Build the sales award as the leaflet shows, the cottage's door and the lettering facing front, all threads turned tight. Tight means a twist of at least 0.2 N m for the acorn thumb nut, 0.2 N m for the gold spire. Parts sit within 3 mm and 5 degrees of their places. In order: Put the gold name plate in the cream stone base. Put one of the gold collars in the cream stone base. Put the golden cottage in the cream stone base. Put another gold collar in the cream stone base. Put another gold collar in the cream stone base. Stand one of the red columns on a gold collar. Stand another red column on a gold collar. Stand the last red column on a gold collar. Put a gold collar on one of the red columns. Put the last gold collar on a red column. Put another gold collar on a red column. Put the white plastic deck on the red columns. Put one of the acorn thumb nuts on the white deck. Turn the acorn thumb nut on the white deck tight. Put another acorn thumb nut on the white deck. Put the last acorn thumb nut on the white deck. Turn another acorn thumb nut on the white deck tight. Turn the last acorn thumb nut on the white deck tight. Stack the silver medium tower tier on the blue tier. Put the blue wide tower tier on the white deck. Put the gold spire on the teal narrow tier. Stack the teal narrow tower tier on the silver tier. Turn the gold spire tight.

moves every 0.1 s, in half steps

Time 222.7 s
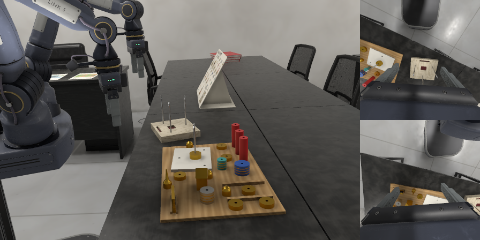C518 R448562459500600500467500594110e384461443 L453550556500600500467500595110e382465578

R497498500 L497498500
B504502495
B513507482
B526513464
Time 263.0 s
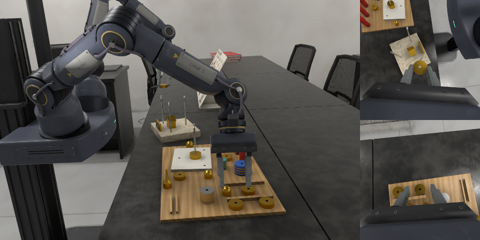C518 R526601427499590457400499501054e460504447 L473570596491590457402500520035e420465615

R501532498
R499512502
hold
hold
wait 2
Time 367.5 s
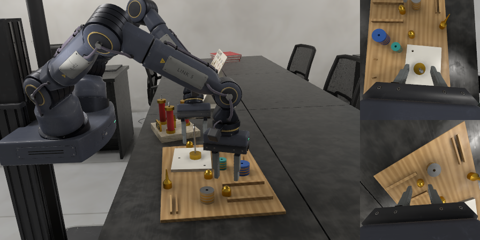C518 R522602443500600500406500535042e455503440 L503599499498590456400500504056e460492562

R496542505 L498540503
R498546506 L496544502503500500500
R496544505 L498540503
R499534502 L498532503
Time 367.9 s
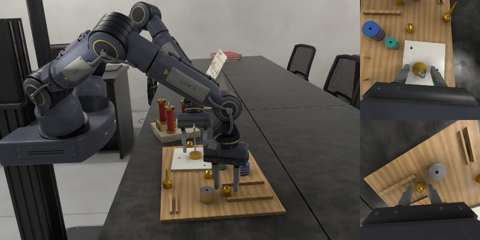C518 R522612444499600500406499535042e458508440 L502609499498590457400500505056e463497560

R499518502 L500518503
hold
L497498500
R499496502500502500493 L496498502498500499493
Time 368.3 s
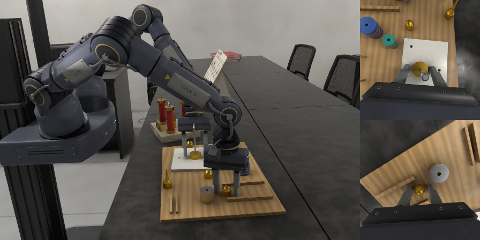C518 R522615444500600500406500535042e458509440 L502611500498590457400500504056e464499560

hold
hold
R497498500498500499493 L499498502500500500493
hold
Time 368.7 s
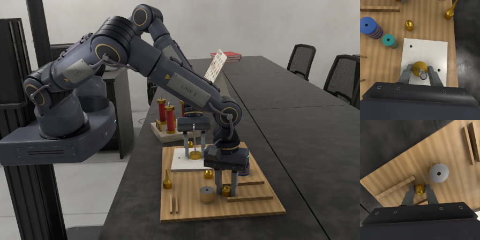C518 R522615444500600500407500536029e458509440 L502611500499590456400501504042e465499560

R499496502500500500493 L499498502500500500493
hold
R499498502500500500493
hold
L497498500500500500493
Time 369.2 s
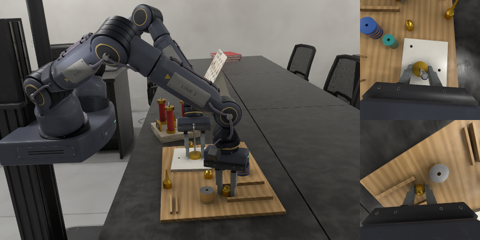C518 R522615444500600500407500536025e458509440 L502611500499590456400501505040e464499560

L497498500500500500504
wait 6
L499476502
L499450502
L499416502
